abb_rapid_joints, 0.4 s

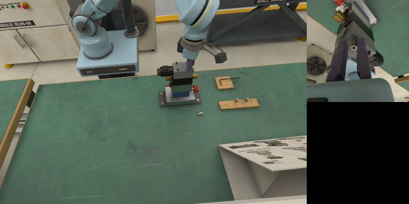R joints -81 47 -65 81 15 94 107, 445 413 217, 0 1 -100, 87 -50 -1, 17. Torso joints 472. Base. Camera 873 287 654, -56 -1 -83, 6 100 -5
MoveAbsJ [-81.3,47.2,-64.8,81.1,15.3,93.6,107.2], vmax, fine, tool0;
g_MoveTo 17.2;
Set_torso [472.4];
Set_base [0.0,0.0,0.0];

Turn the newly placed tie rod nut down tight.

MoveAbsJ [-74.1,40.5,-47.2,79.8,5.6,85.7,65.2], vmax, fine, tool0;
g_MoveTo 15.4;
Set_base [0.0,-0.2,0.0];
